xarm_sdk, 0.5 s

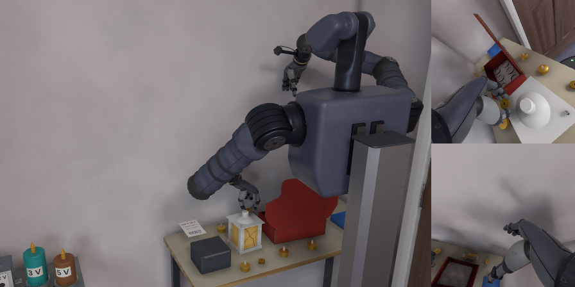R 551 -124 1378, 0 0 -100, 98 -20 0, 96, tips 15 -12 123, 21 106 124, 4 106 125, -13 107 122, -28 104 102. L 495 69 915, -1 1 -100, 8 100 1, 17, tips 15 -31 124, 24 -62 125, 6 -63 125, -10 -40 60, -21 -40 54. Camera -878 737 1721, 88 -34 -33, -36 -93 0
right.set_servo_cartesian([550.9, -123.6, 1377.9, -179.9, -0.1, 78.6])
right.set_gripper_position(850)
right.move_thumb(14.9, -12.0, 123.1)
right.move_index(21.1, 105.7, 124.2)
right.move_middle(3.9, 106.3, 125.3)
right.move_ring(-12.5, 106.7, 121.6)
right.move_little(-28.1, 104.4, 102.2)
left.set_servo_cartesian([494.9, 68.8, 915.2, 179.3, -0.5, 175.6])
left.set_gripper_position(147)
left.move_thumb(14.7, -31.2, 123.7)
left.move_index(23.5, -62.4, 124.7)
left.move_middle(6.4, -63.1, 125.1)
left.move_ring(-9.6, -39.9, 60.0)
left.move_little(-20.9, -39.7, 54.4)

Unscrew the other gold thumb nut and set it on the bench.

right.set_servo_cartesian([551.0, -124.0, 1377.7, -179.9, -0.1, 78.6])
left.set_servo_cartesian([493.8, 67.1, 915.7, 179.8, 0.3, 235.3])
left.set_gripper_position(16)
left.move_thumb(16.7, -48.1, 117.9)
left.move_index(21.9, -53.8, 122.1)
left.move_middle(5.3, -52.9, 121.1)
left.move_ring(-9.6, -40.9, 57.5)
left.move_little(-21.0, -40.7, 51.8)
